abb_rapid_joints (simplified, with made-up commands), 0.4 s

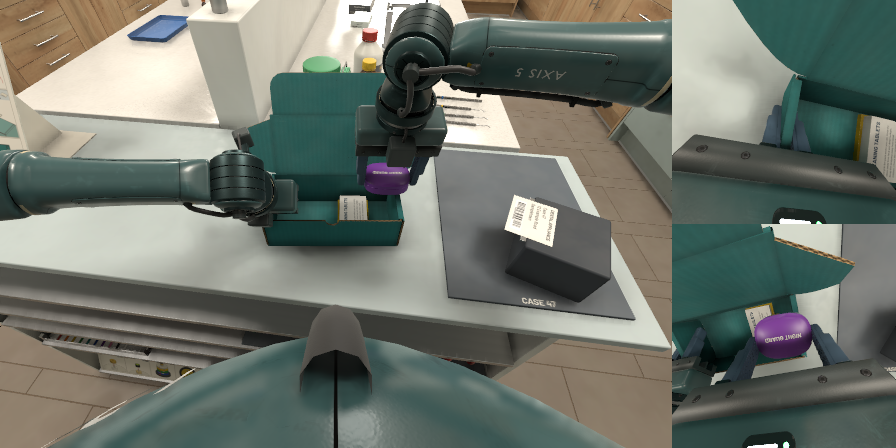R joints 98 29 -95 102 -95 84 -107, 482 -82 1018, 21 0 -98, 0 -100 0, 71. L joints 80 37 -99 114 -139 75 -93, 505 116 925, 58 0 -81, 0 -100 1, 9. Torso joints 423. Base. Head 0 50. Camera 106 0 1347, 64 0 -76, 0 -100 0
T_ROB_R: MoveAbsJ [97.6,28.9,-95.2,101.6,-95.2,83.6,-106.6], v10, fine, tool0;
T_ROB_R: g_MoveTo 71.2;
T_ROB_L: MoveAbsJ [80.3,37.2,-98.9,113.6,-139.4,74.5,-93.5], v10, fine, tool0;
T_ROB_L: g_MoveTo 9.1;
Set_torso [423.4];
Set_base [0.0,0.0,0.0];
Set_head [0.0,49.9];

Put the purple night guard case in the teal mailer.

T_ROB_R: MoveAbsJ [96.2,20.1,-96.4,95.7,-96.2,81.9,-103.4], v150, fine, tool0;
T_ROB_R: g_MoveTo 69.5;
T_ROB_L: MoveAbsJ [79.8,37.3,-99.2,113.5,-140.6,74.0,-92.9], v10, fine, tool0;
T_ROB_L: g_MoveTo 6.9;
Set_torso [425.8];
Set_base [0.0,0.2,0.0];
